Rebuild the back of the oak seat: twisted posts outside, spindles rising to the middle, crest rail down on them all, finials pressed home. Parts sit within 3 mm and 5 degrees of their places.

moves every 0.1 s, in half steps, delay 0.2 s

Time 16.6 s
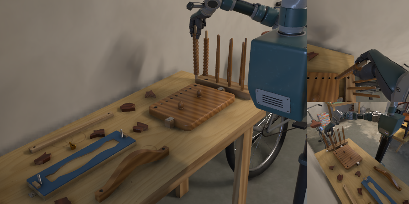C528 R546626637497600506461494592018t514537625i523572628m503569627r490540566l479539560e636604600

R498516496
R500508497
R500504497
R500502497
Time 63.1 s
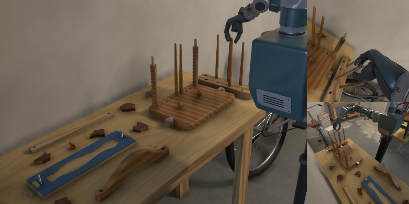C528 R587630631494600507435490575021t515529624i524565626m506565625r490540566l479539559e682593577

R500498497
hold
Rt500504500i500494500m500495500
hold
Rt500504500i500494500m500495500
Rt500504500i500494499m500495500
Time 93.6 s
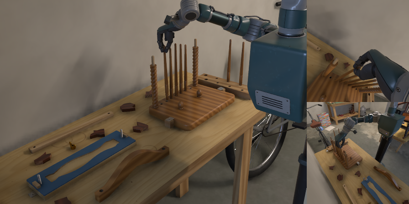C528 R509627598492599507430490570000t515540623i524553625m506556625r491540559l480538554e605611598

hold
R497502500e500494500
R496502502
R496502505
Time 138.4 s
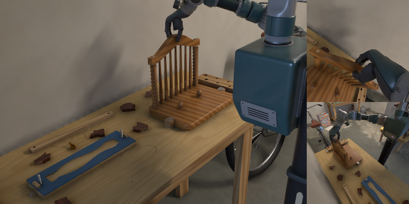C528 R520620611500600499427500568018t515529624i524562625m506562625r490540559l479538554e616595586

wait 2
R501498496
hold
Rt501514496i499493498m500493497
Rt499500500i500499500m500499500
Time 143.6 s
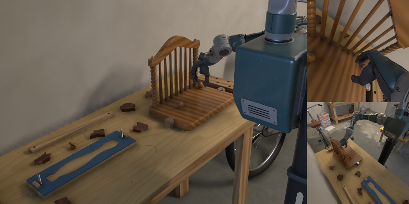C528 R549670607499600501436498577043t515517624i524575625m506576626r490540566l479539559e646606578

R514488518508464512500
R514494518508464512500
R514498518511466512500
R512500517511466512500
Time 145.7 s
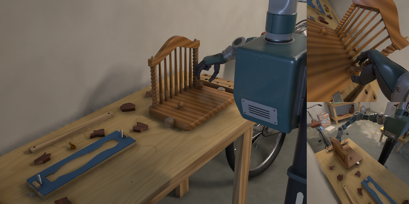C528 R556674627467594510406466502043t515517624i524575625m506576626r490540566l479539559e652608574

R489528501
R490522500
R493514499
R497506498500500500500
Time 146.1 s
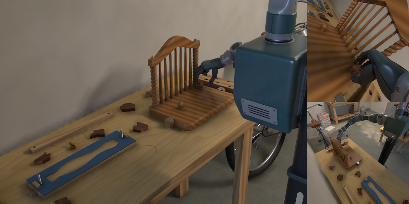C528 R554681628467594510406466502043t515517624i524575625m506576626r490540566l479539559e649611575

hold
Rr499500501
hold
Rt501508500i498497500m498496500
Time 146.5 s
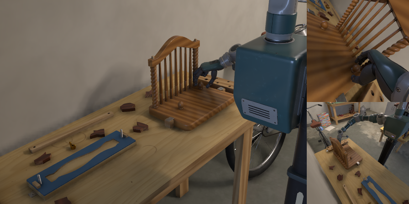C528 R553683628467594509406466503043t515517624i524575625m506576626r490540566l479539559e647613576

Rt500506501m498497501
Rt500506501m498497501
Rt500506501i500497501m499497501
Rt501508500m499496500
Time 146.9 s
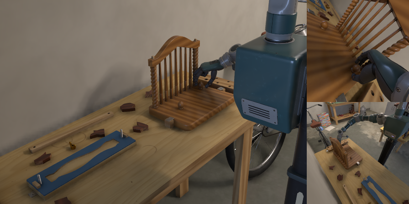C528 R553683628467594509406466503035t515523625i522573625m504573626r490540566l479539559e647613576

Rt501509500i500497501m500496500
Rt501509499i500497500m500495499
Rt501509499i500497500m500495499
Rt501511498i500496500m500495499
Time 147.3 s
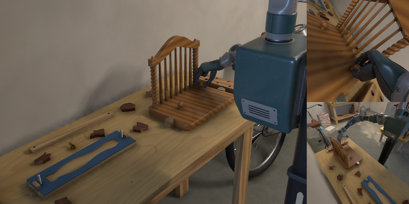C528 R553683628467594509406466503024t516531625i523570627m503569627r490540566l479539559e647613576

Rt500512497i500497500
Rt499512497m501495499
Rt498512497
Rt498512497
R501494496t499512497
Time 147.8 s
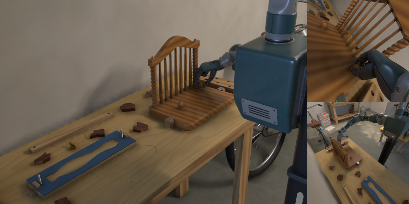C528 R553683628467594509406466503020t516535625i523570627m503568627r490540566l479539559e647613576

R509482489
R518466481500502500500t498505498
R523438477500508500500
R520414478500514500500t497506498
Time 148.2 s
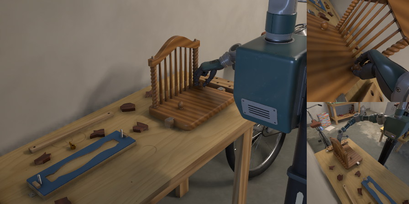C528 R553681627467594509406466502019t515535626i523570627m503569627r490540566l479539559e649612575

R516404482500524500500t498510497
R514408483500532500500t499512497
R511416483500534500500t499512497i500499500
R510422485499534502500
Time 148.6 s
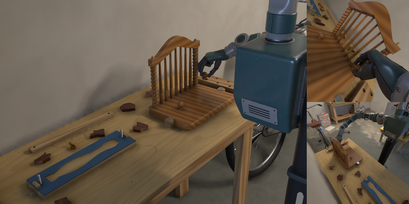C528 R558666624468594513407466512020t512534625i523569627m503569627r490540566l479539559e658603571

R506426489497534500500
R503426490498536499500
R499422494500536500500
R497420500502538501500
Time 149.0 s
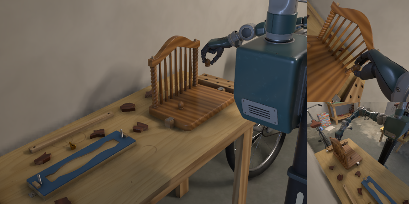C528 R560649621472594520412466534019t511535625i523570627m503570627r490540566l479539559e665597565

R488416511500538500500
R477416520500536500500
R461424533500530500500
R452438541500522500500
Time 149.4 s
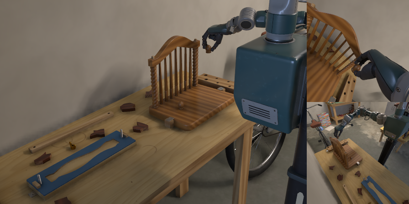C528 R560633622478594527424466556019t511535625i523570627m503570627r490540566l479539559e665596565

R451458543500512500500
R457474538e448502533
R472492526e468498518
R484502513e487502507
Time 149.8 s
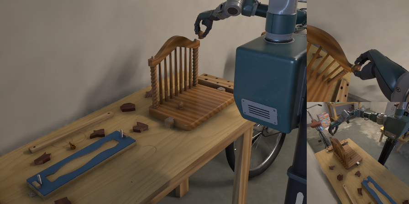C528 R550620631483594530434467568019t511535625i523570627m503570627r490540566l479539559e652600575

R495510503
hold
R500500497
hold
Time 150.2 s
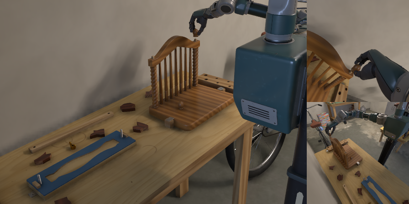C528 R546620636483594530435467568019t511535625i523570627m503570627r490540566l479539559e647600577

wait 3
R501502496
R501506496
R501508496
R500508497
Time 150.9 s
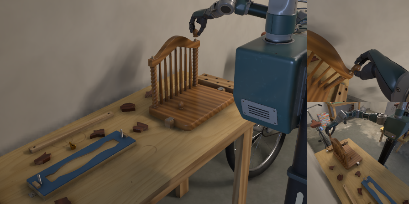C528 R546620636483594530435466568019t511535625i523570627m503570627r490540566l479539559e647600577

R500508497
R500508497
R501508496
R501508496
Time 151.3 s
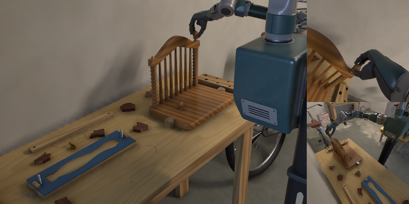C528 R546622636483594530435466568019t511535625i523570627m503570627r490540566l479539559e648600577

R500508497
R500508497
hold
hold
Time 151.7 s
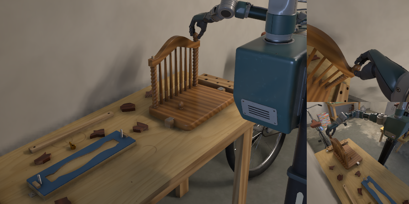C528 R546624636483594530435466568019t511535625i523570627m503570627r490540566l479539559e648600577

Rt500504499m500494499
Rt500502500i500499500m500497500
Rt500499500i500501500m500501500
hold
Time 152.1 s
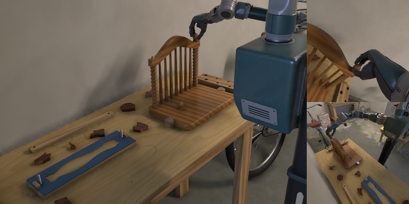C528 R546625636483594530435466568020t511535625i523570627m503570628r490540566l479539559e648601577

Rt500499500i500502500m500502500
Rt500498500i500503500m500502500
Rt500495499i499504499m500504499
Rt502488499i500506499m501507499
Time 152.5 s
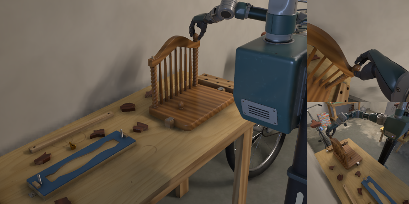C528 R546625636483594530435466568023t511534626i523571627m503572628r490540566l479539559e648601577

Rt503484499i500508498m502511498
Rt503485500i501508499m502511499
Ri500504500m502505499
Rt501496500i500499500m501500499
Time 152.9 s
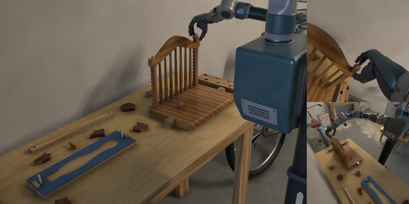C528 R547625636483594530435466568040t513523625i523577626m504579627r490540566l479539559e648601577

Rm501496500
Rm500496500
Rm500496500
R499482494
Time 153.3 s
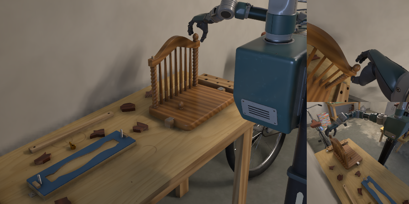C528 R546625636483594530435466568052t515514625i523580626m506583625r490540566l479539559e648601577

R502464491
R505458481
R511466470
R515486448497500498500
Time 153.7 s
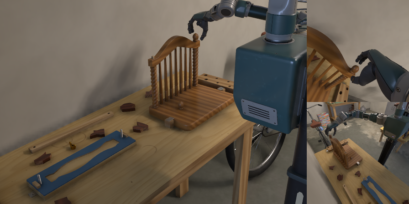C528 R546622635483594530435466568050t515514625i523579626m506580625r490540566l479539559e648600577

R517508427492502497500
R512528410491504495500
R503542403488504493500
R491556406483504492500
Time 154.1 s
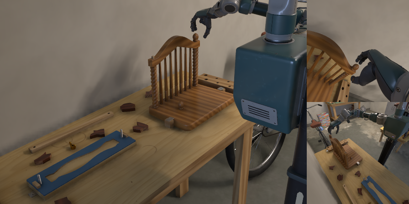C528 R549619625484595528435469569050t515514625i523579626m506579625r490540566l479539559e652599575

R477566413483506492500
R465572421483506492500
R458576431482506491500
R452578439482506491500e438524527
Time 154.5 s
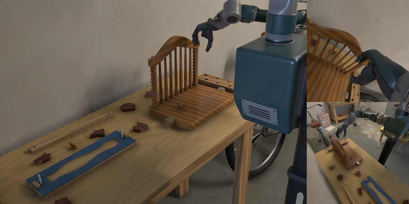C528 R548630606490598519436479574050t515514625i523579626m506579625r490540566l479539559e651600575

R446580442483506492500e433526526
R444580445486504492500
R444582448488504493500
R447580451491504495500
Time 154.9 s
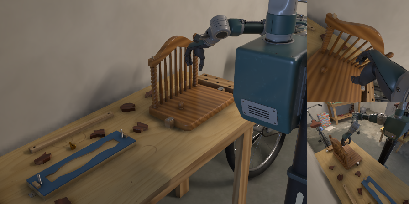C528 R539646593496600507439492579050t515514625i523579626m506579625r490540566l479539559e638606581

R455576454
R468566460
R479556468
R491542480
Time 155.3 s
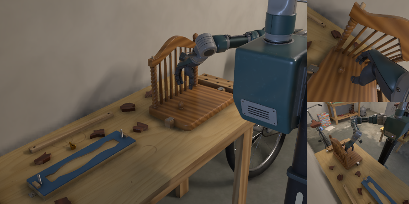C528 R528663582500600499440501580050t515514625i523579626m506579625r490540566l479539559e624615584

R497530490
R500516497
hold
R500500497
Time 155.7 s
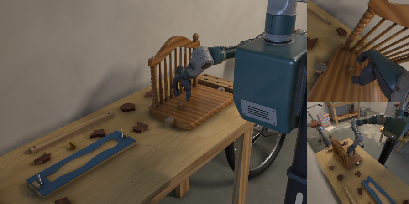C528 R525673578500600500440500580050t515514625i523579626m506579625r490540566l479539559e620620583

hold
Rt500501500i500498500m500498500
R497510498t500502500i500499500r500500499
R494522495t501507499i500496499m500496499r500500498l500500499
R494532495498500499500t500502500i500498500m500498500r501500500l501500500e496506499
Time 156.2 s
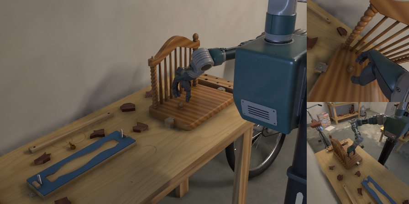C528 R525674578500600500440500580049t515515625i523578626m506579625r490540566l479539559e620620583

R497532498t500505500i500497500m500497500r501500500
R500526497t500499500i501500500m501500500r500500501l500500501
R501518496t500499500
R500508497i500501500m500501500
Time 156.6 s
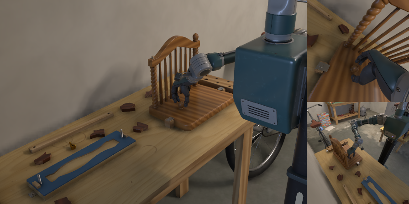C528 R524681578500600499440501580041t515519625i523575625m506575625r491540566l479539559e618622582

R500502497
hold
hold
Rt501504500i498496500m498496500
Rt500506501i499497501m498497501
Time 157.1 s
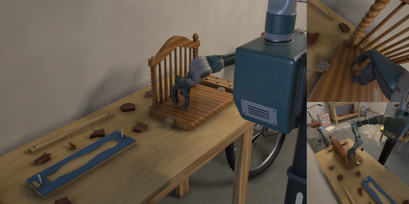C528 R524683577500600499440501580043t515518624i524576625m506576625r490540566l478539560e618623582

Ri500497501m498497501
Rt500506501i500497501m499497501
Rt500508500m499497501
Rt501509499i500497500m499496500
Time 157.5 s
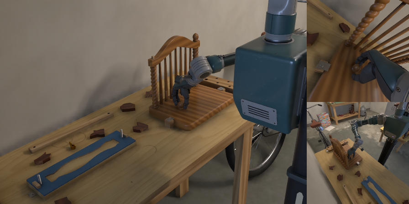C528 R524683577500600499440501580035t515523625i523573626m504573626r490540566l478539560e618623582

Rt501509499i500497500m500495499
Rt501509499i500497500m500495499
Rt501508499i500497500m501495499
Rt500509498i500497500
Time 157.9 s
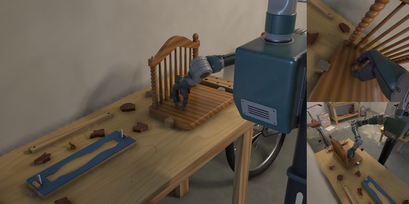C528 R524683577500600499440501580022t516532625i523570626m503568626r490540566l478539560e618623582

Rt500512497
Rt499512497i499497500
R500496497t498512497
R500480497t498512497
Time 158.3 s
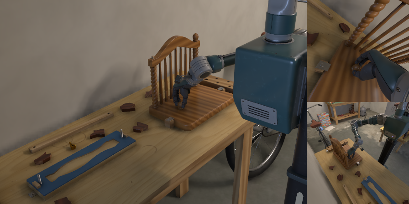C528 R524682577500600499440501580019t517534625i523570627m504569627r490540566l478539560e618623582

R500458497t499512497
R495432493
R490414487
R489402476e478464511
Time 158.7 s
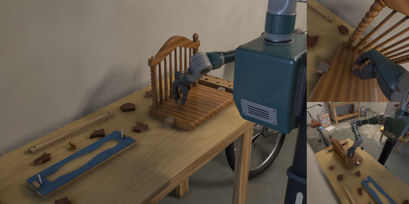C528 R524677577500600499440501580019t515536625i522570627m504570627r490540566l478539560e618622582

R491396470e476460511
R487392472e469460511
R481394475e464460510
R472396488
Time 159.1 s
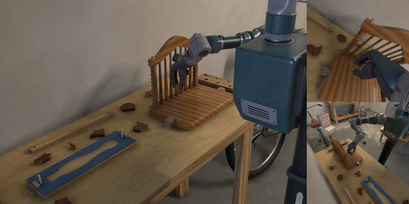C528 R522656573500600499440501580019t515536625i522571627m504570627r490540566l478539560e615615585

R460400499
R448406515
R440416524
R437430532
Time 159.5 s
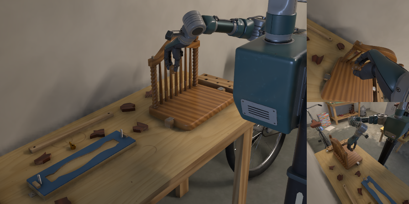C528 R515635572500600499440501580019t515536625i522571627m504570627r490540566l478539560e605607586

R439444536e449468493
R445460533e459472493
R456474529
R471492518
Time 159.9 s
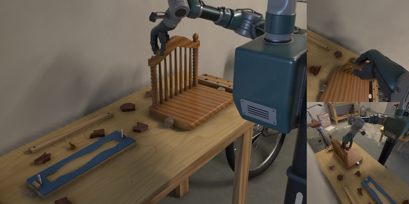C528 R502621580501600498440502580019t515536625i522571627m504570627r490540566l478539560e592599585

R484502510
R493506502
hold
hold
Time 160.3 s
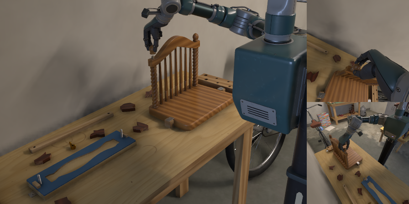C528 R496620584501600499440502580019t515536625i522571627m504570627r490540566l478539560e587597584

hold
hold
hold
R501500496
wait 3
R501500496
R502504494
R502506494
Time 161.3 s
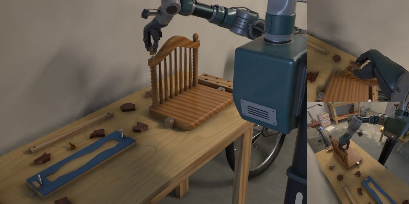C528 R496621584500600499440501580019t515536625i522571627m504570627r490540566l478539560e587597584

R501508496
R501508496
R501510496
R500510497
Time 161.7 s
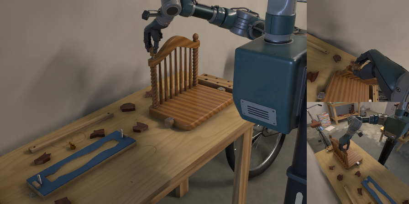C528 R497622583500600499440501580019t515536625i522571627m504570627r490540566l478539560e588598584

R500508497
R500508497
R501508496
R501506496
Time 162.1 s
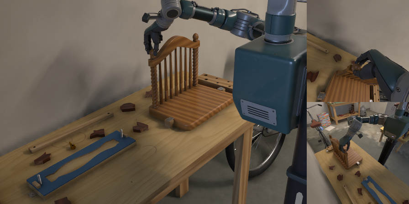C528 R497624583500600499440501580019t515536625i522571627m504570627r490540566l478539560e588599584

hold
hold
Rt499502499i500498499m500497499
Rt500499500i500499500m500499500
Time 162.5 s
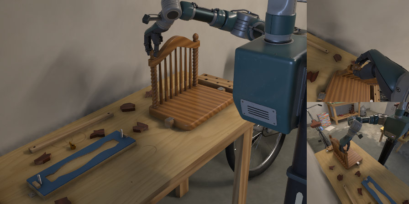C528 R497625583500600499440501580019t515536625i522571627m504570627r490540566l478539560e588600584

Ri500501500m500501500
Rt500499500i500502500m500502500
Rt500499500i499503500m500503500
Rt500498500i499503500m500503500
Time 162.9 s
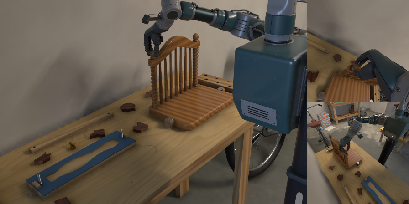C528 R497625583500600499440501580022t515534626i523571627m503571627r490540566l478539560e588600584

Rt500489499i500505499m501507499
Rt500484499i501507498m502510498
Rt500483499i501508498m502511498
Ri501504499m502506499
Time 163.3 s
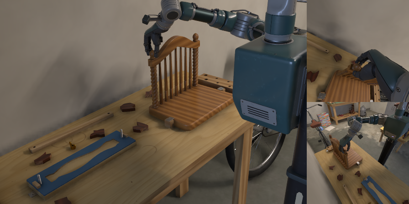C528 R497625583501600499440501580029t515531625i522575627m503575627r490540566l478539560e588600584

Ri501500500m501501500
Rm501497500
R500488497m500496500
R500470497m500496500
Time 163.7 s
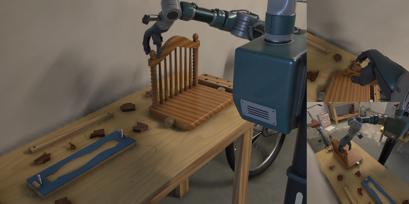C528 R497625583500600499440501580053t515515624i523581625m506585625r490540566l478539560e588600584

R501458496
R501458496
R500472497
R500486497
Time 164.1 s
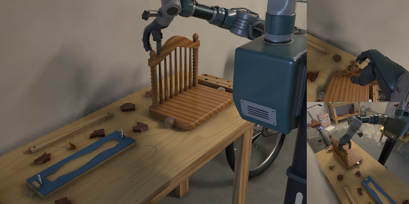C528 R497620583500600499440501580051t515514624i524580626m506580625r490540566l478539560e587598584

hold
hold
hold
Rt505502500i500503500
